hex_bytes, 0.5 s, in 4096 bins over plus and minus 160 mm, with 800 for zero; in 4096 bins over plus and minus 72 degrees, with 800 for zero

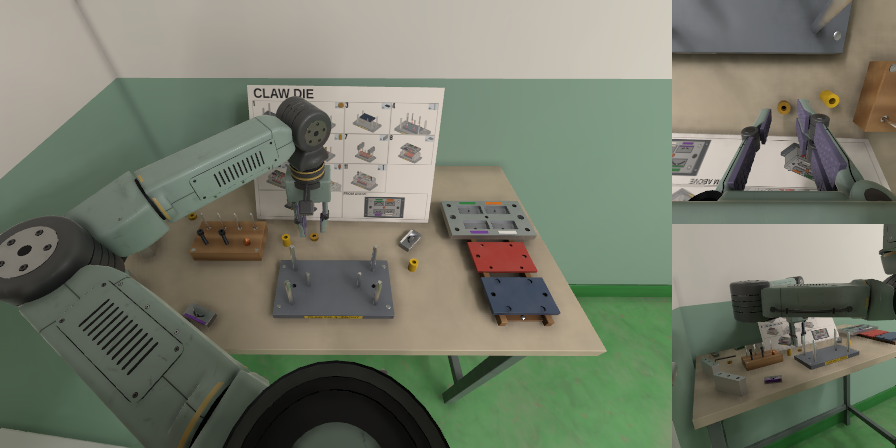R -51 496 429, 1 100 0, -100 1 0, 32. Base. Head 0 49. Camera 545, 0 76 66, 100 0 0

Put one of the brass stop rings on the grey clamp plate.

800807847800800800BB8800800800800800
